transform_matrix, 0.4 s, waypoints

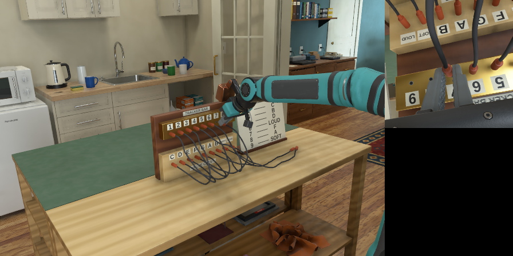R 326 -582 196, 35 -66 -67, 88 47 0, 12. Base. Camera 610 638 568, -13 -95 -30, -99 14 -4
matrix: -0.311 0.884 0.348 0.326 0.589 0.467 -0.660 -0.582 -0.746 0.000 -0.666 0.196; gripper: 0.012
base: 0.000 0.000 0.000

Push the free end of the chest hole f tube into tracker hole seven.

matrix: -0.319 0.881 0.349 0.327 0.589 0.473 -0.655 -0.586 -0.742 -0.004 -0.670 0.195; gripper: 0.000
base: 0.000 -0.001 0.000
